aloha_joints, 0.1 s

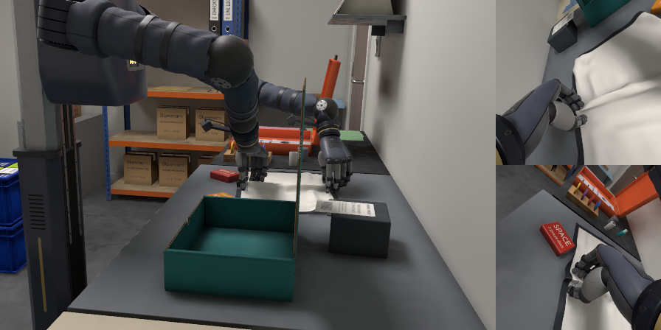R joints 80 10 -118 99 56 -28 28, 390 116 15, 0 1 -100, 16 99 1, 23, tips 15 16 124, 21 55 126, 4 53 125, -12 53 122, -28 56 110. L joints 57 27 -66 61 91 -57 -55, 613 116 15, 0 0 -100, -27 96 0, 15, tips 15 -29 125, 21 -60 126, 4 -58 125, -12 -48 121, -28 -56 110. Torso joints 720. Base. Camera 522 -1161 386, -10 97 -24, 99 11 3
[0.990, 0.475, -1.154, 1.073, 1.588, -1.002, -0.961, 0.15, 0.015, -0.029, 0.125, 0.021, -0.060, 0.126, 0.004, -0.058, 0.125, -0.012, -0.048, 0.121, -0.028, -0.056, 0.110, 1.396, 0.177, -2.052, 1.720, 0.976, -0.483, 0.481, 0.24, 0.015, 0.016, 0.124, 0.021, 0.055, 0.126, 0.004, 0.053, 0.125, -0.012, 0.053, 0.122, -0.028, 0.056, 0.110, 0.720, 0.000, 0.000, 0.000]

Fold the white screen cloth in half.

[0.987, 0.467, -1.155, 1.056, 1.590, -1.001, -0.973, 0.02, 0.015, -0.038, 0.124, 0.021, -0.054, 0.126, 0.004, -0.053, 0.125, -0.012, -0.047, 0.121, -0.027, -0.050, 0.109, 1.394, 0.175, -2.060, 1.711, 0.985, -0.479, 0.474, 0.19, 0.015, 0.016, 0.124, 0.021, 0.050, 0.126, 0.004, 0.048, 0.125, -0.012, 0.048, 0.122, -0.028, 0.050, 0.110, 0.719, 0.000, 0.000, 0.000]
